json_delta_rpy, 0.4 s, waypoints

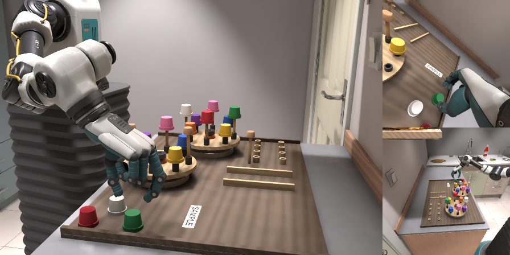R 554 -564 75, 0 1 -100, 98 19 0, 40, tips 15 19 124, 23 74 125, 6 74 126, -10 41 66, -22 39 60. Base. Camera 866 -1086 350, -36 90 -26, 93 37 0

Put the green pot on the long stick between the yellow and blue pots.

{"arm": {"position": {"x": 0.2, "y": -8.3, "z": -4.5}, "rotation": {"roll": -0.4, "pitch": -0.1, "yaw": -1.0}, "grip": 0.42, "thumb": {"thumb_x": 0.1, "thumb_y": 0.1, "thumb_z": 0.0}, "index": {"index_x": 0.0, "index_y": 0.1, "index_z": 0.0}, "middle": {"middle_x": 0.0, "middle_y": -0.1, "middle_z": 0.0}, "ring": {"ring_x": 0.0, "ring_y": -0.1, "ring_z": 0.1}, "little": {"little_x": 0.4, "little_y": 0.1, "little_z": -0.8}}, "base": {"forward": -0.1, "left": 0.1, "turn_left": 0.0}}
